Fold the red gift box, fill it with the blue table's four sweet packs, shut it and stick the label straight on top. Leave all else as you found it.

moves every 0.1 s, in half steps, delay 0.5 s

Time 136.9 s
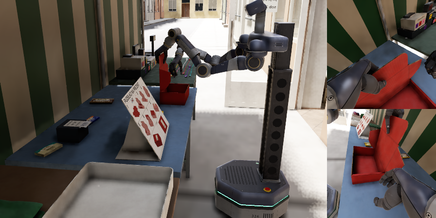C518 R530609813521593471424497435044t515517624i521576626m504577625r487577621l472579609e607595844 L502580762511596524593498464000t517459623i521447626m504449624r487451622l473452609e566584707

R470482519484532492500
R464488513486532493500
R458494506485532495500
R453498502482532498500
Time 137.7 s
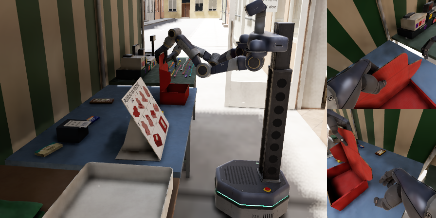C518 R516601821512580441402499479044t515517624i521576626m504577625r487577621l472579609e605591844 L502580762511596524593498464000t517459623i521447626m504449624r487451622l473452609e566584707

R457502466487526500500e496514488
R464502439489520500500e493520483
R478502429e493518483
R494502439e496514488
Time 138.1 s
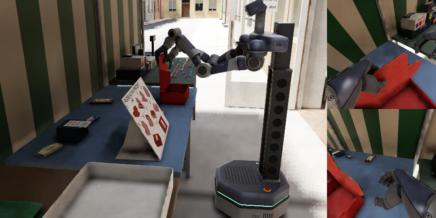C518 R504600821496570429400499504044t515517624i521576626m504577625r487577621l472579609e603594841 L502580762511596524593498464000t517459623i521447626m504449624r487451622l473452609e566584707

R516500467e511516500
R536498489500500500500e526520509
R549496500500502500500e537524515
R555498494500502500500e540526512
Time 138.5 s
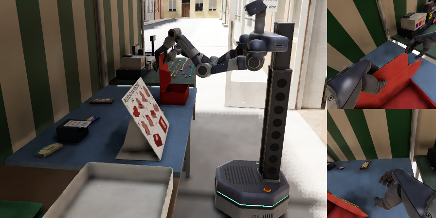C518 R496601810486564425402500519044t515517624i521576626m504577625r487577621l472579609e601597838 L502580762511596524593498464000t517459623i521447626m504449624r487451622l473452609e567584707

R551498482500502500500e537526509
R544498467
R533500454500496500500
R521502446500490500500t501497500
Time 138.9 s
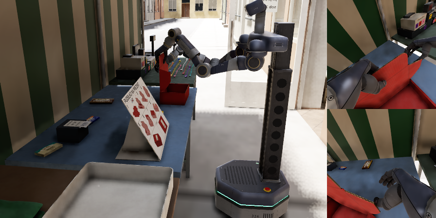C518 R502601806485564425402500520043t515518624i521576626m504577625r487577621l472579609e607602840 L502580762511596524593498464000t517459623i521447626m504449624r487451622l473452609e566584707

R507504443501484498500t502497500
R497506442501478498500t502497500
R490506445500478500500t503497500
R487504453500484500500
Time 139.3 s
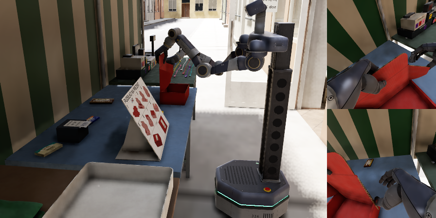C518 R512600799485564425402499519042t514519624i521576626m504577625r487577621l472579609e613607841 L502580762511596524593498464000t516459623i521447626m504449624r487451622l473452609e566584707

R491502471500492500500t502499501
Rt502500501
hold
Rt502501500
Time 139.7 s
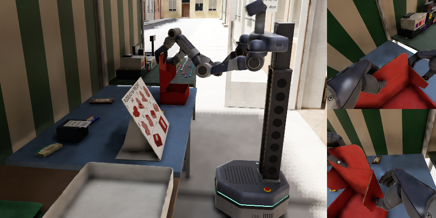C518 R512601789496565424400500505044t514517624i521576626m504577625r487577621l472579609e608607838 L502580762511596524593498464000t517459623i521447626m504449624r487451622l473452609e566584707

Rt501500500i500495500m500496500r500496500l500496500
R498502493496504499500i500494500m500495500l500495500
R496504488491510497500i500494500m500495500r500496500l500495500e505506498
R495506485489512494500t500501500i500494500m500495500r500496500l500495500
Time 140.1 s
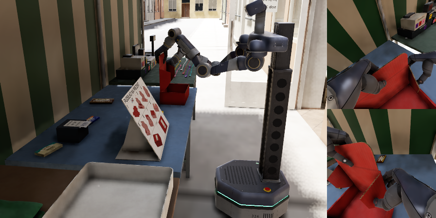C518 R511602785499565424400500502045t515516625i521576626m504577625r487577621l472579609e606606837 L502580762511596524593498464000t517459623i521447626m504449624r487451622l473452609e566584707

R495508485491512495500i500494500m500495500r500496500l500495500
R495506485491512497500i500494500m500495500r500496500l500495500
R496506486491512497500i500494500m500495500r500496500l500495500
R496506486491512495500t501500500i500499500m500495500r500496500l500495500
R496506486491512495500m500495500r500496500l500495500
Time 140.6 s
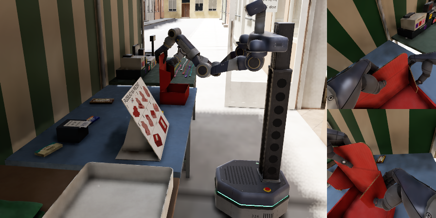C518 R510602784497561421400502506039t515516625i521569626m504571625r487572621l472573609e607607836 L502580762512596524593498464000t517459623i521447626m504449624r487451622l473452609e567584707

R498504489m500495500r500496500l500495500
R500502494498502499500t502515498i499491498m501498499r500492500l500495500
Rt503528493i499485495m501496497l500498500
Rt504536489i499481493m501493496r501496499l501497499
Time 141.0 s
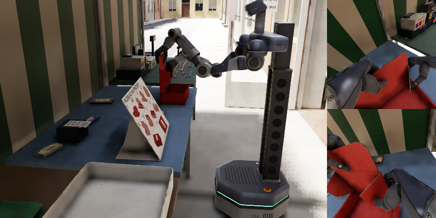C518 R509603782491556417401506515033t514516624i521563626m504565625r487567621l472567609e608610835 L502580762511596524593498464000t517459623i521447626m504449624r487451622l473452609e566584707

Rt502525492i499483493m500492496r501493498l501496499
Rt501515495i499481493m500489497r501496499l500498500
Rt501514495i499479492m500489497r500498499
R501500498t501516494i499478491m501488496r500497499l500499500 L501516498
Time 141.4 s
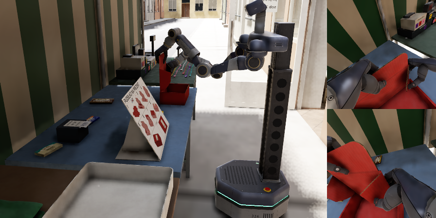C518 R508604780489553416402508518025t515521624i521560625m504562625r487561622l472561610e609611834 L502580762512596524593498464000t517459623i521447625m504449624r487451622l473452609e566584707

R499500497t501519493i499478491m501488496 L501514498
Rm500490496
Rl500499500
hold
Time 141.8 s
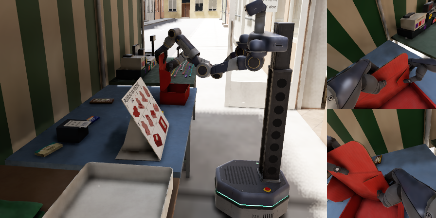C518 R508604780488553416402508519003t516538621i520555625m504556623r488557621l473558609e609611834 L502580762512596524593498464000t516459623i521447625m504449624r487451622l473452609e567584707

hold
hold
R501504496 L503510499502500511500
R501506496 L505506498504500525500
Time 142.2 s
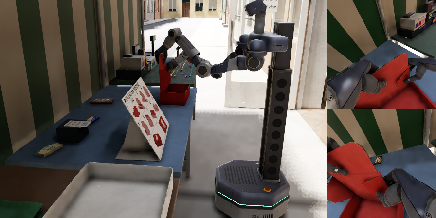C518 R508604780488552416402508519002t515536622i520553625m503554624r488555620l473557609e608611834 L502580762512596524593498464000t516459623i521447625m504449624r487451622l473452609e566584707

L508504496506500532500
Rt500520492i500479490m501491495r500499500l500499500 L508506496507500534500
L508506496506500536500
R504506495 L508506496506500536500t494475487m500507497l504501499
Rr500498499l500499500 L508506496506500536500
L508506496508500537500
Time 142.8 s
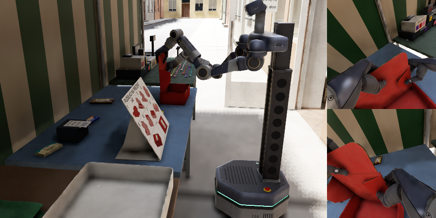C518 R507604780488552416402508519002t515536622i519553625m503553624r488555620l473557609e608611834 L502580762500596526593510464000t516459623i521446626m504449624r487451622l473452609e568592706

L508506496508500537500m501506497l500499500
L508506496506500538500
L508506496506500536500t494474487l498499500
Rt499520492i499479489l500499500 L505506498506500530500
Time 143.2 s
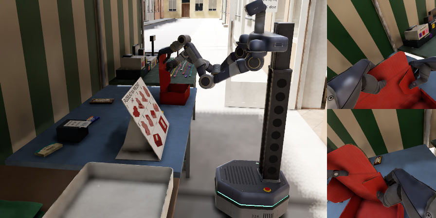C518 R507604780488552416402508519002t515536622i520553625m503553624r488555620l473556609e608611834 L503580762474592531587536466000t517459623i521446626m504449625r487451622l475451609e574605702

L500502500500500506500
L494500500495500483500
L494500500495500483500
hold
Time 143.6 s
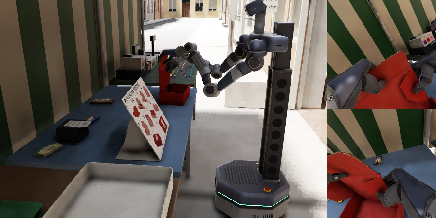C518 R507604780488552416402508519002t515535622i520552625m503553624r488554620l473555609e608611834 L504580761452580536574559468000t517459623i521446626m504449625r487451622l475450609e582617697

R504506495
hold
Rt498520492i498480490l500499500 L501500498500500500500t497481492i499515493m500505497
L501494498498500493500t498493498i500505498m500502499r500501500
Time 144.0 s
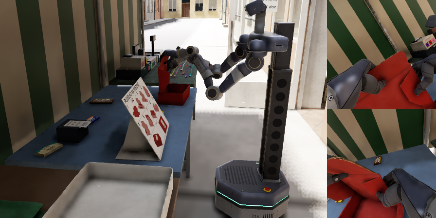C518 R507604781488552416402508519002t515535622i521552625m503553624r488554620l473554609e608611834 L504580762452580536574559468000t516459623i521446626m504449625r487451622l473450609e580615698

L503486497497500484500t500501500i500499500m500499500r500499500l500499500
L510468497495500483500t499502500i500498500m500498500r500497500l500497500
L512454496496500488500t500502499i500497500m500496500r500496500l500496500
L515452495498500493500t500502499i500496500m500495500r500495500l500495500
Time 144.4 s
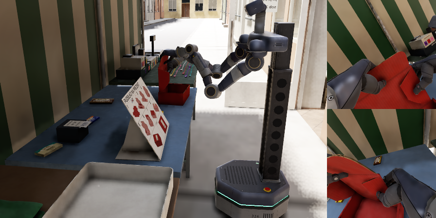C518 R507604780488552416402508519002t515535622i521552625m503553624r488554620l473554609e608611834 L504580761454581536575557468000t517459623i521446626m504448625r487451622l473450609e580615698

L515462495t499509500i499490499m500489500r500486499l499491500
Rt498522492m501493497 L508478496t499507501i500493499r501486500l498489501
L503492497t499505501i500496500r501492500l499490501
Lr501498500
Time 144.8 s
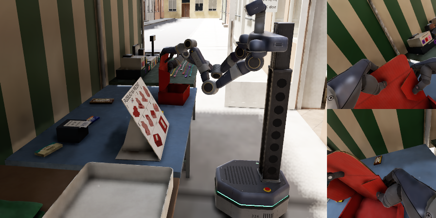C518 R508604780488552415402508518003t515534623i520551625m503552624r488554620l473553609e608611834 L506574761463587533581547466003t516462624i521443626m504446625r487448622l473447609e574607701

Lt500501500
Lt500501500
hold
Lt500496500i500506500m501505500r500506500l500506500
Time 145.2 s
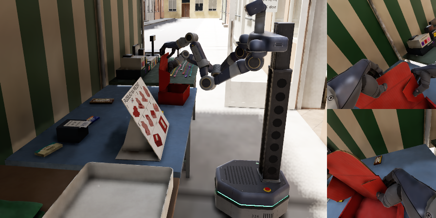C518 R508604780488552415402508518003t514534623i520551625m504552624r488554620l473553609e608611834 L508569761464587533582546466019t515470624i521435625m503436625r487434622l472435609e573603703

hold
Li500506500m500505500r500506500l500507499
Lt500497500i500506499m500505500r500506500l500506500
Lt500497500i500501499m500505500r500506500l500506500
Rt497522491r501498499 Lt500497500m500505500r500506499l500505500
Lt499496500i500499500m500505500r500505499l500504500
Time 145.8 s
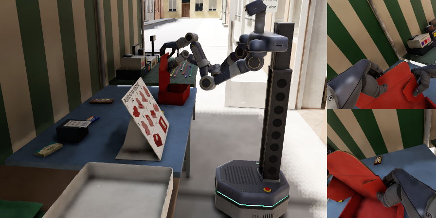C518 R508604780488552415402508518003t514534623i520551625m504552624r488554620l473553609e608611834 L508569761464587533582546466014t515468624i521440626m504439625r488439622l472437610e573603703

Lt499496500i500499500m500505500
Lt500496500m500500499
Lt500496500m500499499
Lt501490496i499505498m500504498r500501500l500501500
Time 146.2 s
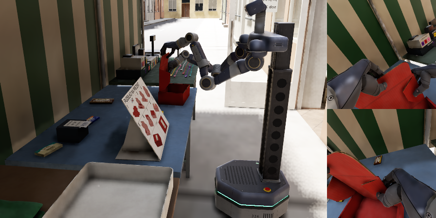C518 R508604780489552415402508518003t514533623i520550625m504552624r488553620l473553609e608611834 L508569761464587533582546466006t516464624i521442625m504445625r488446622l472445609e573603703

Lt503479490i499512496m500509497r500503499
Lt504470484i499516494m501512495r501505498
Lt504472485r501506497
hold
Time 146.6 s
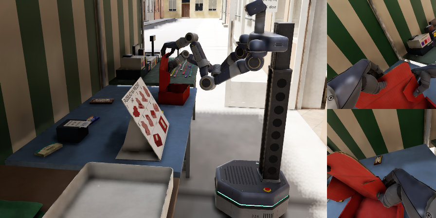C518 R508604780489552415402508518003t514533623i520550625m504552624r488553619l473553609e608611834 L508569761464587533582546466002t515460624i521441625m504446625r488449622l472447610e573603702

Lt503472486
Lm500511494r501505498
hold
hold
L512504496503500516500
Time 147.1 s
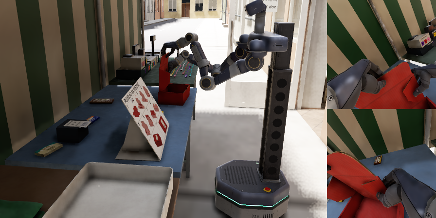C518 R508604780489552415402508518003t514533623i520550625m504552624r488553619l473553609e608611834 L508569761464587533582546466000t516458623i520444624m505448625r487450621l472448610e573603702

L526512492506500530500
L535520491509500535500e545576467
L535530491507498534500
L530540494507498534500
Rt500524491i499484491m501495497r500499500l500499500 L525548496505500534500t502474486r501506497
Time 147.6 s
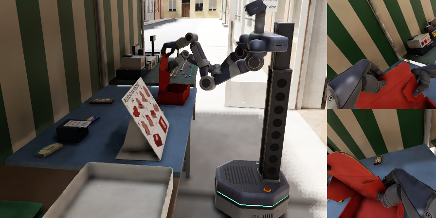C518 R508604780489552415402508518003t513533623i520550624m504552624r488553619l473553609e608611834 L509570760457584534578553466000t515458623i520444624m503448625r487450621l472448610e574606702

L518554498505500529500
Ri499485492 L509556499505500523500t504473485m502511495r501504498
Rt500527490i497482492m500490496l500498499 L500542500
L497526503500500500500
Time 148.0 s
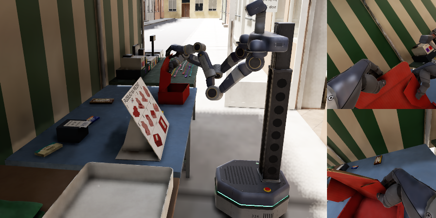C518 R508604780489552416402508518003t512532623i520549624m504552624r488553620l473554609e608611834 L515572759438568539562573471000t515457623i520444625m503447625r487449622l472448610e585622695

Ri497480490r500498499
Ri497481491m501491496
L497516503t502477489i500509496m499508496r500502499
L502522501t501492497i500503499m500503499r500501500
